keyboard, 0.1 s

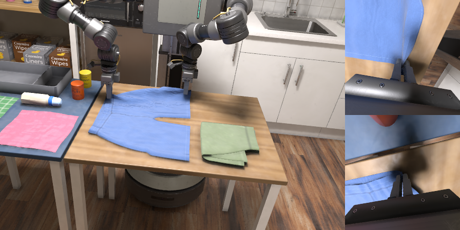R -226 694 1251, 0 100 2, 5 -2 100, 5. L 123 680 1324, 0 100 2, 6 -2 100, 9. Base. Camera 723, 5 53 85, 100 -9 0

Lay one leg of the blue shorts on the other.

R> a1 r5 s1 i1 x1 L> r11 s4 i1
